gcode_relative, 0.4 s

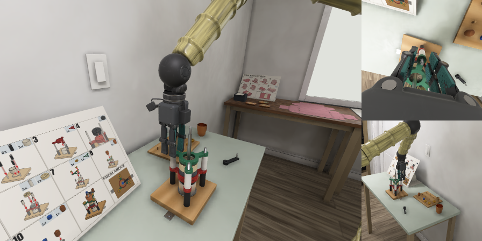R 791 -213 161, 1 0 -100, -53 -85 0, 31. Base. Camera 769 244 423, 0 -94 -35, -100 -1 3

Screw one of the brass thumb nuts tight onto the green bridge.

G91 G1 X-2.5 Y-16.0 Z37.1 A0.0 B0.0 C0.4 S31.1
